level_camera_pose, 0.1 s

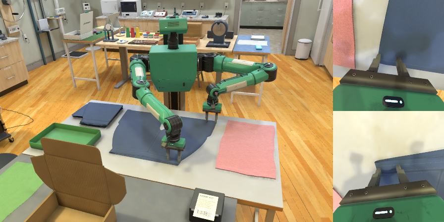R 9 839 1049, 0 100 0, -95 -1 30, 45. L 255 840 1415, -1 100 -1, -95 -1 30, 45. Base. Camera 854, -2 47 88, 100 3 0
R502710512500600500405499530045 L564710604499600499405499530045 B500500500

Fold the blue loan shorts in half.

R501711512499600501405499530040 L563711604499600499405499530039
